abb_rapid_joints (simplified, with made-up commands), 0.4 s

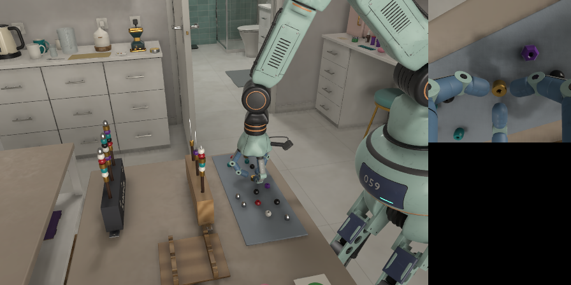R joints 27 30 119 11 23 -55, 352 -194 11, 1 0 -100, 95 32 1, 26, tips 0 -21 133, 18 11 132, -18 11 133. Torso joints 254. Base. Camera 816 456 562, -41 -78 -48, -88 48 -3
MoveAbsJ [27.0,29.8,119.5,10.8,22.8,-55.2], v10, fine, tool0;
g_MoveTo 25.5;
Set_thumb [0.0,-20.8,132.7];
Set_index [17.6,10.6,132.5];
Set_middle [-18.0,10.6,132.7];
Set_torso [253.8];
Set_base [0.0,0.0,0.0];

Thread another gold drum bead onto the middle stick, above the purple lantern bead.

MoveAbsJ [26.8,31.6,119.4,11.6,21.1,-55.9], v40, fine, tool0;
g_MoveTo 25.6;
Set_thumb [0.0,-20.7,132.7];
Set_index [18.3,10.8,132.2];
Set_middle [-17.9,10.6,132.8];
